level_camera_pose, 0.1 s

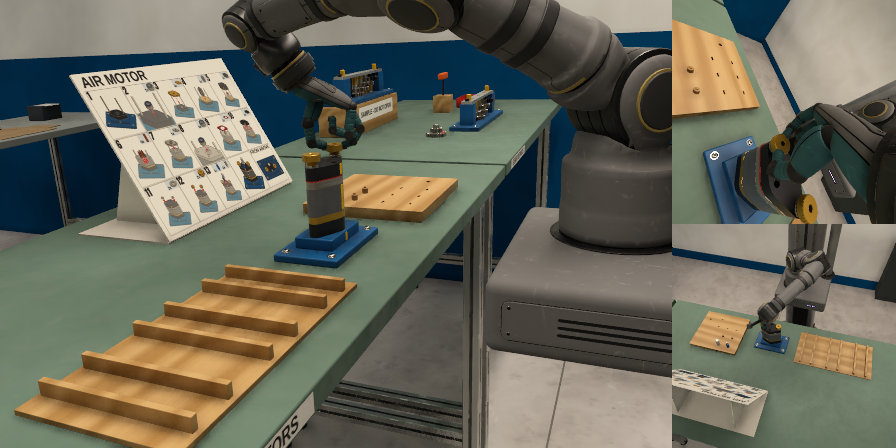R -10 173 939, 0 100 0, 99 0 10, 11, tips 14 23 90, 15 55 92, 6 37 53. Base. Camera 306, -2 29 96, 100 5 0
R497543485500600500599500510011t500500500i500500500m500500500 B500500500

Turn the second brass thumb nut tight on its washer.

R497544485500600500598500519000t500501499i500499499
